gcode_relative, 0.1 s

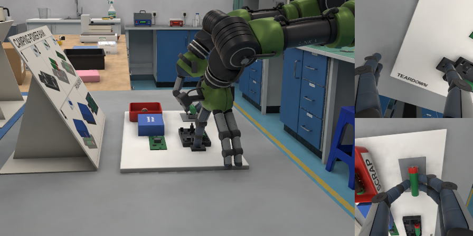R 449 -84 864, 0 0 -100, -99 -15 0, 13, tips 0 -14 145, 12 16 146, -12 16 146. L 396 259 850, -1 3 -100, 47 -88 -3, 126, tips 0 75 145, 12 -74 147, -12 -74 147. Base. Camera 431 1154 1149, 5 -97 -25, -100 -5 1

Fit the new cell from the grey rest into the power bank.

T1 G91 G1 X0.4 Y16.2 Z5.8 A0.0 B0.0 C0.0 S0.0
T2 G91 G1 X0.0 Y0.0 Z0.0 A0.0 B0.0 C0.0 S117.1
